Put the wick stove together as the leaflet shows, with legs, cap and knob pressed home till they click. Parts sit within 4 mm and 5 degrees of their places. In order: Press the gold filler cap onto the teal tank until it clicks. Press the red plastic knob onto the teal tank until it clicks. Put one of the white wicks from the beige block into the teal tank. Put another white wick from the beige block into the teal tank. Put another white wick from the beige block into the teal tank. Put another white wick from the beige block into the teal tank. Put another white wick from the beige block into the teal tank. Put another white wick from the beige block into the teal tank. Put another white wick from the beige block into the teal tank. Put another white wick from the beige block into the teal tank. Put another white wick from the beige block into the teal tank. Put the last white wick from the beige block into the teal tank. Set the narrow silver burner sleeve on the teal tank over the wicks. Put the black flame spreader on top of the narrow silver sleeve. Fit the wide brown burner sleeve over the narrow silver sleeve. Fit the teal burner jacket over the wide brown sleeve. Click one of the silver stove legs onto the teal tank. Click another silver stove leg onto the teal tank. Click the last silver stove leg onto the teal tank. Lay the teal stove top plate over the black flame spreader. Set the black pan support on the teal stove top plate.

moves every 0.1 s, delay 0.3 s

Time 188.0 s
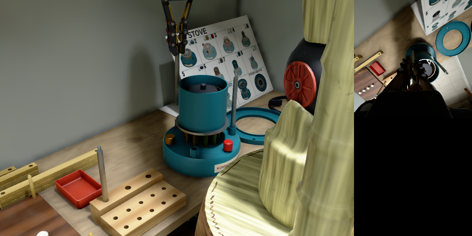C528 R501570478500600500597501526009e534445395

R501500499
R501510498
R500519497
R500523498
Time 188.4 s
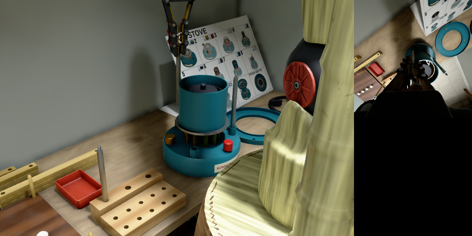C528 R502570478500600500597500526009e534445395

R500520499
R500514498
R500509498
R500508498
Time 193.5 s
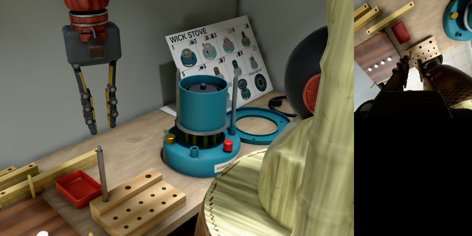C528 R464584404501600501594499534024e527441366

hold
R501507500
R500516501
R500521501
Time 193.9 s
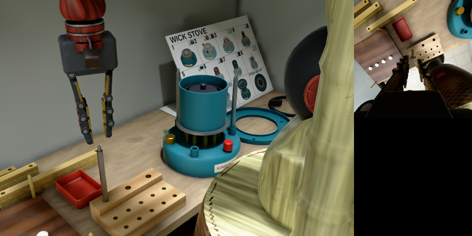C528 R463587402500600500594500534024e525441366

R501520501
R502518500
R502514500500500501476
R502507499
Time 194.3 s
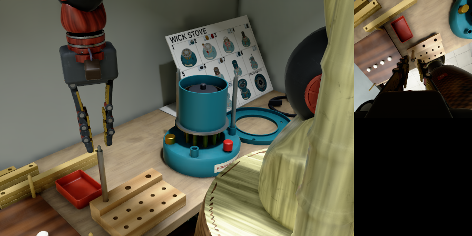C528 R463592402500600500594500534024e521443369

R502502500
hold
hold
hold
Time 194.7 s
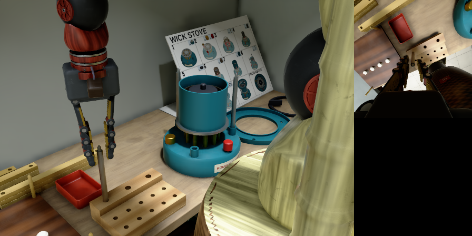C528 R463599403500600499594500534023e517446371

hold
hold
R501487500
R501474500
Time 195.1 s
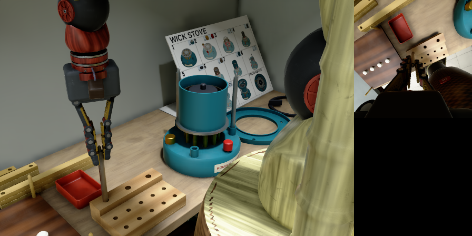C528 R463600403500600499594501534009e517446371

R502465500
R504463501
R509465507
R517468513
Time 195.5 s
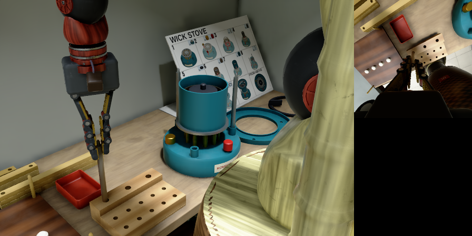C528 R463595403500600500594501534009e520444369

R527472522
R536476528
R540480531501500499500
R541484531
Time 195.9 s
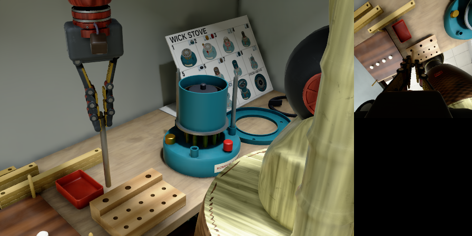C528 R466580405499600499594501534009e531439364

R542487531501500499500
R542489532
R542491533501500499500
R542493533
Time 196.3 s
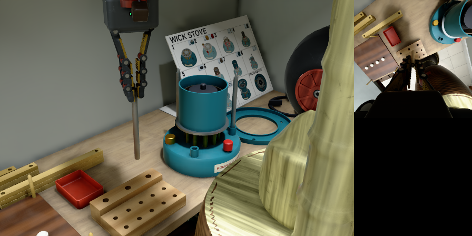C528 R482572418498600499594502534009e541436361

R541496531
R537500527
R527504520
R517507512
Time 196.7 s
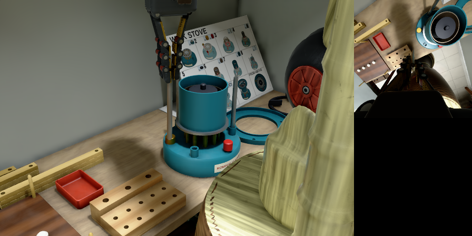C528 R500568432498600499594502534009e544436361

R508505505
hold
R500499499501500500500
hold
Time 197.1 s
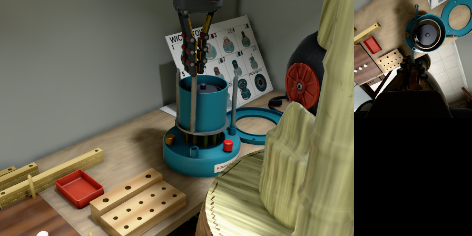C528 R511570441498600499594502534009e544436365

hold
hold
hold
hold
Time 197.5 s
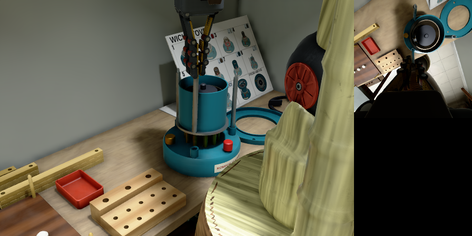C528 R512570441499600500594501534009e544437365

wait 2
R500509499
R500520499499500499500
R500524499
R500520500
R501515498
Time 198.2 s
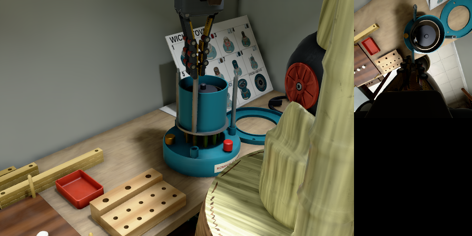C528 R512571441499600500594501534009e544437366

R502510498
R501508499
R501509499
R500511499
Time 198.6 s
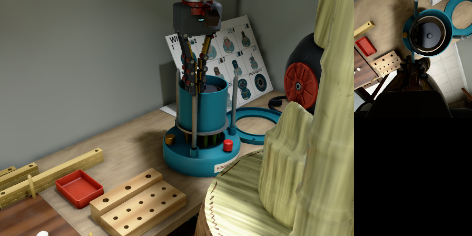C528 R511582441500600499594500534009e541439373

R500511499
R501511499
R501512498
R501512498
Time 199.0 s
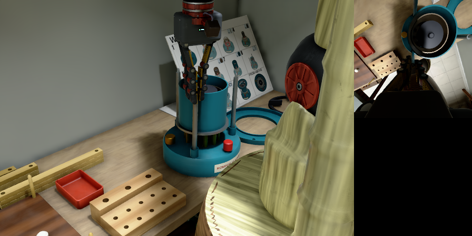C528 R511586441500600499594500534009e540441376

hold
R501506498
R501500498
R501499498
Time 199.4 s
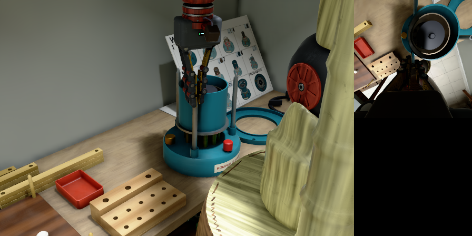C528 R511588441500600500594500534010e539441378

hold
hold
R501497498
hold
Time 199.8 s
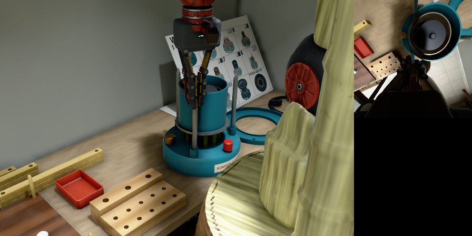C528 R511589441500600499594500534009e539442378

R501496498
hold
hold
R501497498
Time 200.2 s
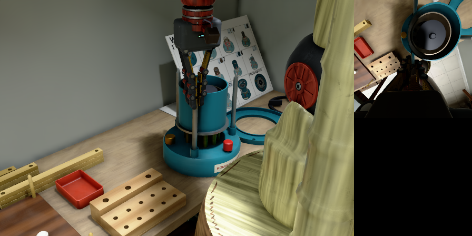C528 R511589441500600500594500534009e539441377

R501499498500500500510
R500499498500500500509
hold
hold
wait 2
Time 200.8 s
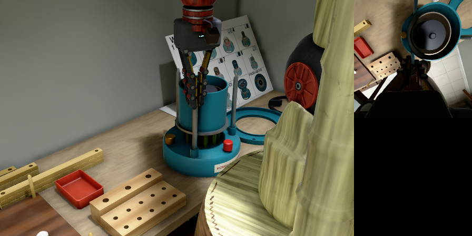C528 R511589441500600500594500534009e539441377

hold
hold
R501496500
R501486499
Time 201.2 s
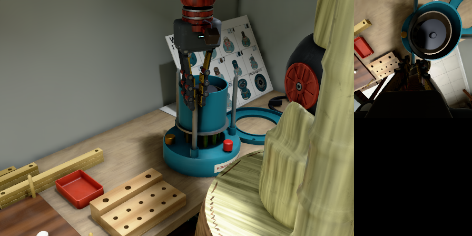C528 R511589441500600499594500534018e539441378

R501475499500500500540
R502467500500500500540
R503466503500500500540
R508471514500501500540
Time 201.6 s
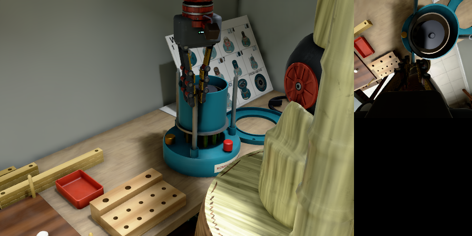C528 R511585441500600499594500534018e540441376

R513478527500502500540
R519487539500504500538
R524493546500504500500
R526499547500504499500
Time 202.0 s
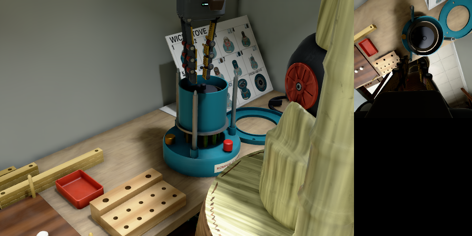C528 R514573445499600500594501533028e543438369

R526504547500504499500
R525509546501504499500
R524512546501504499500
R523517544501504499500
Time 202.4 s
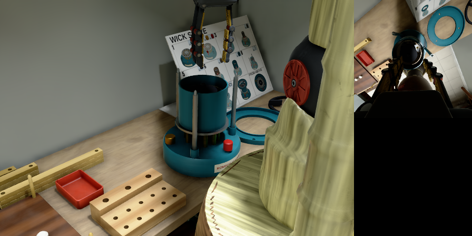C528 R523571465499600499596501528062e543439381

R522524542502504500500
R520531537502504500500
R517537531502503499500
R512544523501502499500
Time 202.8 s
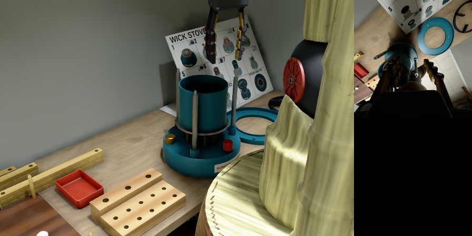C528 R533577485499600498598501522062e544446399

R508549515
R504551507502501500500
R501552501
R500551498
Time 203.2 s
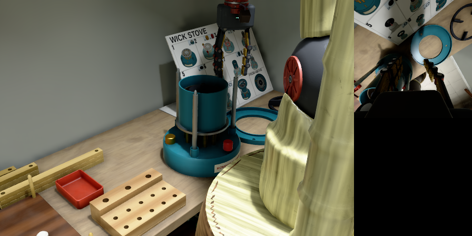C528 R539592497499600498598501518062e546457416

R500547498
R499537498
R499525498
R499512497
